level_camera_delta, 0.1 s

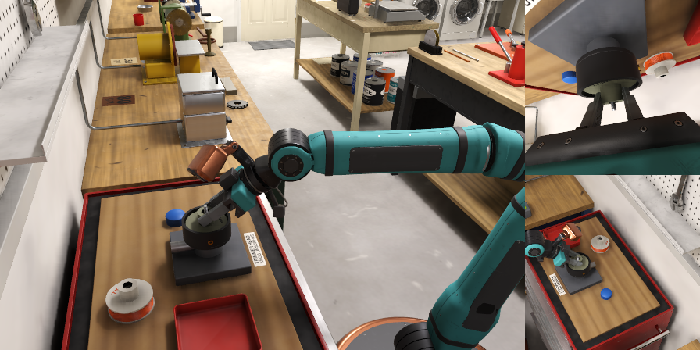R -115 560 783, -76 64 1, -1 0 -100, 34. Camera 687, 0 51 86, 100 -1 0

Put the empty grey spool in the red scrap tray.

R500486501500500500466
